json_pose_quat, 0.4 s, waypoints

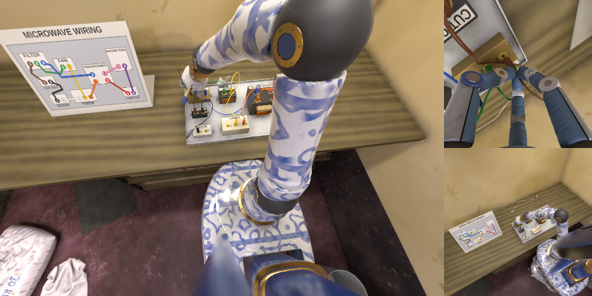R 520 211 924, 46 29 -84, 71 45 54, 1, tips 0 -13 144, 5 4 149, -5 3 149. Base. Head -7 66. Camera -2 143 1455, 41 -5 -91, -12 -99 0
{"arm": {"position": [0.520, 0.211, 0.924], "rotation": [0.137, 0.462, 0.841, 0.248], "gripper": 0.001, "thumb": [0.000, -0.013, 0.144], "index": [0.005, 0.004, 0.149], "middle": [-0.005, 0.003, 0.149]}, "base": [0.000, 0.000, 0.000], "head": [-0.120, 1.149]}

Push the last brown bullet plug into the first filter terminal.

{"arm": {"position": [0.520, 0.211, 0.927], "rotation": [0.135, 0.462, 0.841, 0.246], "gripper": 0.004, "thumb": [0.000, -0.012, 0.145], "index": [-0.007, -0.004, 0.142], "middle": [0.009, -0.005, 0.141]}}
